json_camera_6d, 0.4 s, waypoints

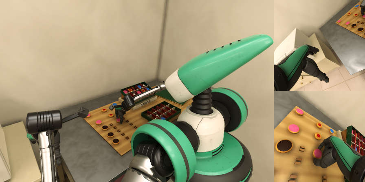R -120 194 1075, -6 89 45, -48 -42 77, 26, tips 15 17 124, 16 73 125, 7 43 73, -10 40 65, -21 39 59. L -286 202 544, -6 89 45, 65 38 -66, 96, tips 15 12 123, 21 -106 124, 4 -106 125, -13 -107 122, -28 -104 102. Base. Camera 689, 6 -89 -45
{"right": {"position": [-0.120, 0.194, 1.075], "rotation": [-0.875, 0.165, -0.454, -0.479, -0.421, 0.770], "gripper": 0.026, "thumb": [0.015, 0.017, 0.124], "index": [0.016, 0.073, 0.125], "middle": [0.007, 0.043, 0.073], "ring": [-0.010, 0.040, 0.065], "little": [-0.021, 0.039, 0.059]}, "left": {"position": [-0.286, 0.202, 0.544], "rotation": [0.760, -0.254, 0.598, 0.647, 0.378, -0.662], "gripper": 0.096, "thumb": [0.015, 0.012, 0.123], "index": [0.021, -0.106, 0.124], "middle": [0.004, -0.106, 0.125], "ring": [-0.013, -0.107, 0.122], "little": [-0.028, -0.104, 0.102]}, "base": [0.000, 0.000, 0.000]}

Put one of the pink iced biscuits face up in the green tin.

{"right": {"position": [-0.120, 0.194, 1.077], "rotation": [-0.876, 0.165, -0.453, -0.477, -0.424, 0.769], "gripper": 0.008, "thumb": [0.016, 0.029, 0.123], "index": [0.016, 0.065, 0.124], "middle": [0.007, 0.043, 0.068], "ring": [-0.010, 0.040, 0.061], "little": [-0.020, 0.040, 0.055]}, "left": {"position": [-0.286, 0.202, 0.544], "rotation": [0.760, -0.254, 0.598, 0.647, 0.377, -0.663], "gripper": 0.096, "thumb": [0.015, 0.012, 0.123], "index": [0.021, -0.106, 0.124], "middle": [0.004, -0.106, 0.125], "ring": [-0.013, -0.107, 0.122], "little": [-0.028, -0.104, 0.102]}, "base": [0.000, 0.000, 0.000]}
